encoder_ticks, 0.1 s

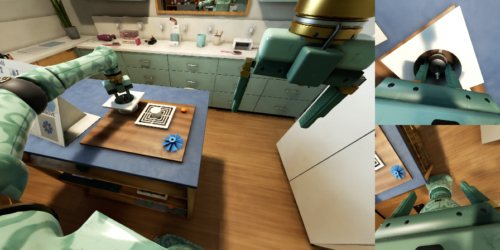R joints 138 22 -91 103 -94 116 -137, 411 -53 1108, 0 0 -100, 0 -100 0, 110. L joints 96 59 -83 62 122 -108 93, 573 512 874, 0 -1 -100, 83 -56 1, 39. Torso joints 228. Base. Camera 189 28 1262, 64 24 -73, 35 -94 0
3622,2300,1008,3220,981,3363,492,110,3144,2724,1100,2750,3433,818,3101,39,228,0,0,2048

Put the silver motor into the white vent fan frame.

3623,2300,1009,3220,982,3363,493,110,3146,2727,1100,2756,3435,815,3105,54,228,0,0,2048
